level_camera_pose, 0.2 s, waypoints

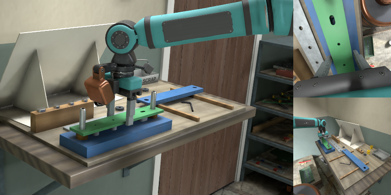R -45 423 1182, 1 100 0, 74 0 -68, 64. Base. Camera 493, 2 29 96, 100 -7 0
R489606545501600500574500432064 B500500500

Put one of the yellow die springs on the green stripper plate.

R489605545500600500574500432071
